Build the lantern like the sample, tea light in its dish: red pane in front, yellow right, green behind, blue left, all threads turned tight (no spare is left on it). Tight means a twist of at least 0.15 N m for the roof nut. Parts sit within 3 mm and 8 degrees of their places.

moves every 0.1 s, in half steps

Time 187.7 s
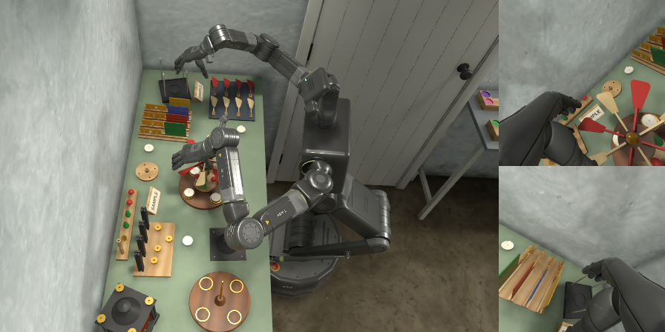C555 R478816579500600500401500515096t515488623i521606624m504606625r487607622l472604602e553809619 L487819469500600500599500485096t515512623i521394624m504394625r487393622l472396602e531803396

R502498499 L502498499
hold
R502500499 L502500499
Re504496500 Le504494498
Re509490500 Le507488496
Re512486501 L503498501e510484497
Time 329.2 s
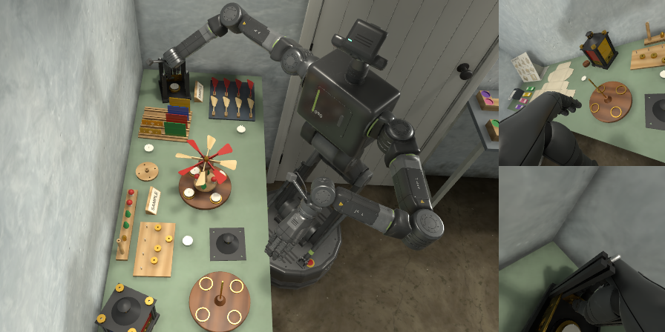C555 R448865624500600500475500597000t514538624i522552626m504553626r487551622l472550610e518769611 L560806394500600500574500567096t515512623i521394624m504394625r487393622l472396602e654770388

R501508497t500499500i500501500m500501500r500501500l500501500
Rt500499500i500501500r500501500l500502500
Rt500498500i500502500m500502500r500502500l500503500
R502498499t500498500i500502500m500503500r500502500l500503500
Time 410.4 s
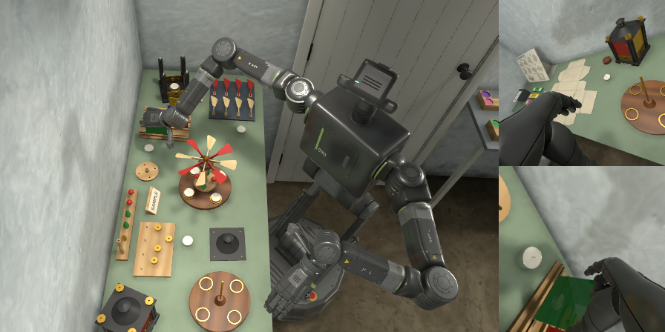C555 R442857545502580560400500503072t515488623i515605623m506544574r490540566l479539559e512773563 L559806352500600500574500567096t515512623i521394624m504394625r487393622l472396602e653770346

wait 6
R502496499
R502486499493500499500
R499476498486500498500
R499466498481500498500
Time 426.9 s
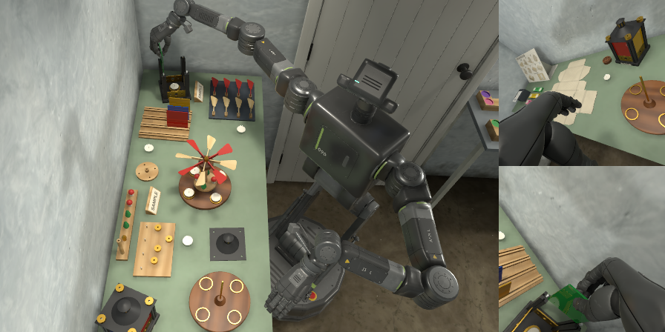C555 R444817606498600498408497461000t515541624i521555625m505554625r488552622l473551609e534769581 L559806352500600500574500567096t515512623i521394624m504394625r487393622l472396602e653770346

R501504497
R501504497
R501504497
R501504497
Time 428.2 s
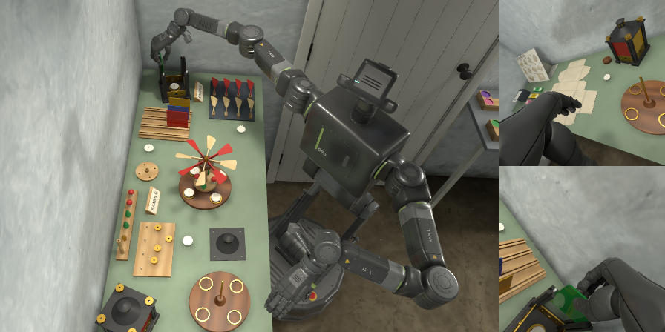C555 R444829606498600499407497463000t515541624i521555625m505554625r488552622l473551609e534772581 L559806352500600500574500567096t515512623i521394624m504394625r487393622l472396602e653770346

R501562497
R501556497
R501540497
R501522497t500509497i500493498
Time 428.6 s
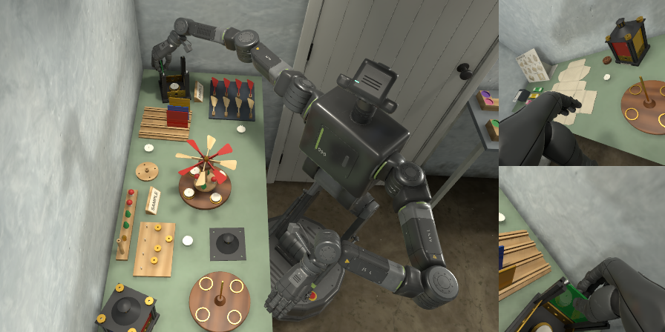C555 R444840606497600499407497462000t515541624i521555625m505554625r488552622l473551609e531776579 L559806352500600500574500567096t515512623i521394624m504394625r487393622l472396602e653770346

R503512496t500503499i500498499m500499500r500499500
R503508496t500499500i500501500m500501500r500501500l500501500
R501504497t500499500m500502500r500502500l500502500
Rt500498500i500502500m500503500r500503500l500503500
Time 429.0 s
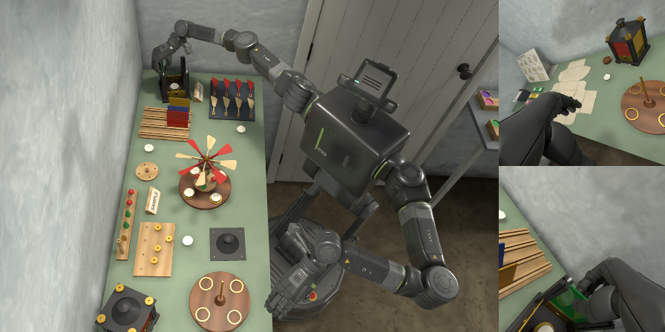C555 R444842606497600499407497463002t515539625i521556626m505555625r488553622l473552609e530777579 L559806352500600500574500567096t515512623i521394624m504394625r487393622l472396602e653770346

Rt500498500i500502500m500503500r500503500l500503500
Rt500494500i500505500m500506500r500507500l500506500
Rm500504500r500507500l500507500
Rr500506500
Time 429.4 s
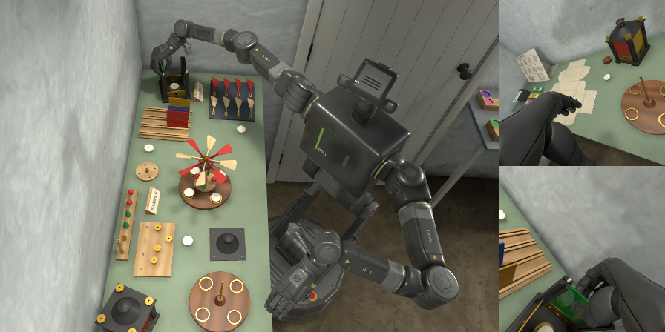C555 R444842606497600499407497462012t515534625i521561626m505561625r488560622l473559609e530777578 L559806352500600500574500567096t515512623i521394624m504394625r487393622l472396602e653770346

Rt500498500l499506500
R504496498
hold
hold
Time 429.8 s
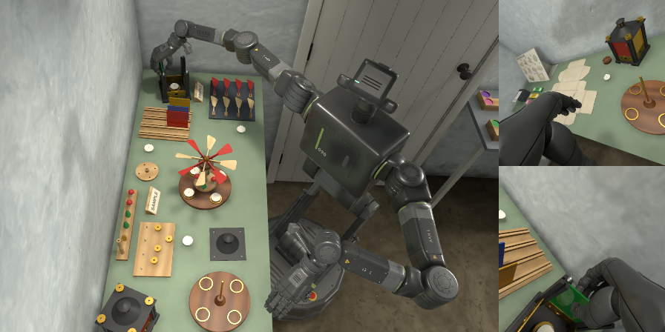C555 R444842606497600499407497462014t515533624i521561626m504561625r488562622l472564609e531777579 L559806352500600500574500567096t515512623i521394624m504394625r487393622l472396602e653770346

Rm499501500
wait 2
R503476496
R504454494t500497500i500502500m500502500r500502500l500503500
R505432488i500503500m500503500r500503500
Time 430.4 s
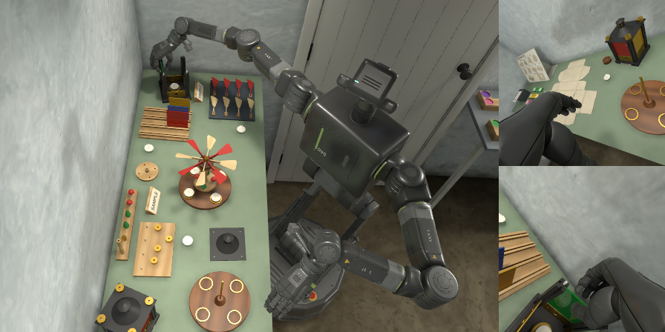C555 R444836606497600499407497463016t515531625i521562626m504563625r488563622l472565609e532776580 L559806352500600500574500567096t515512623i521394624m504394625r487393622l472396602e653770346

R510424479500498500500
R514440470499486498500l500501500
R518464460501474497500
R519488453501464497500
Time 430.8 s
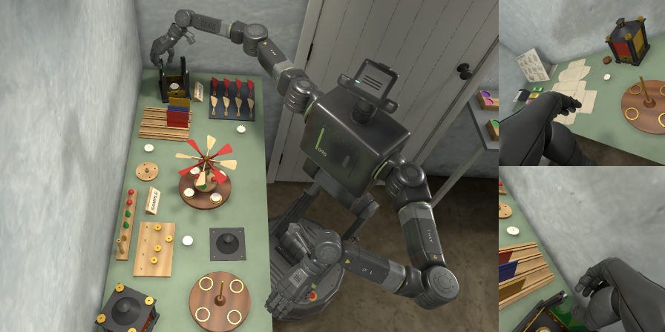C555 R448826600499600500412499452020t515530624i521564626m504565625r487565622l473567609e537771583 L559806352500600500574500567096t515512623i521394624m504394625r487393622l472396602e653770346

R521500449501462497500
R523506444501462497500
R526510440503460496500
R527510437503460496500
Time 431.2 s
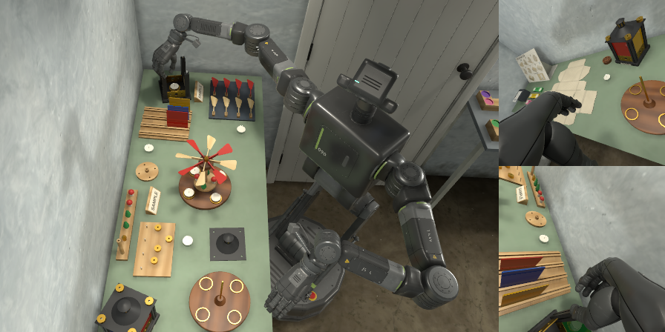C555 R452828589500600501429501430020t515530624i521564626m504565625r487565622l473567609e539772584 L559806352500600500574500567096t515512623i521394624m504394625r487393622l472396602e653770346

R526510440501460497500
R526512440502462499500
R528512439502462499500
R527512437504460498500
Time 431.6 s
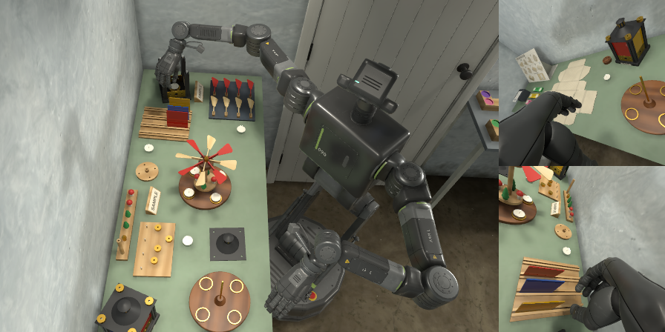C555 R458831577501600503451503413020t515530624i521564626m504565625r487565622l473567609e541773585 L559806352500600500574500567096t515512623i521394624m504394625r487393622l472396602e653770346

R527512437504460498500
R525512438504460498500
R527514442501462497500
R525516447501462497500
